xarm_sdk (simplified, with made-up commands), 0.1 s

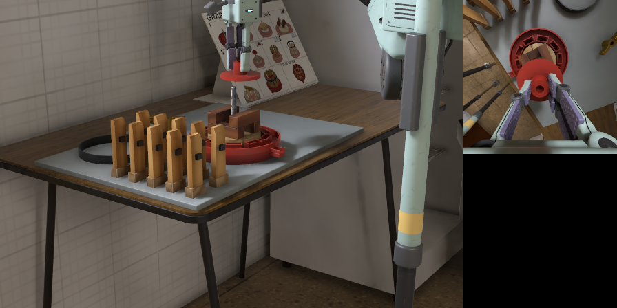R 614 107 222, 0 0 -100, 97 -26 0, 29. Camera -679 1269 554, 72 -63 -30, -66 -75 -1
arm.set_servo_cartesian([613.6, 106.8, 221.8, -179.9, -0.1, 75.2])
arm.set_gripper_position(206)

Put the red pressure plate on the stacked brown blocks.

arm.set_servo_cartesian([614.8, 126.7, 215.7, -180.0, -0.1, 78.0])
arm.set_gripper_position(138)
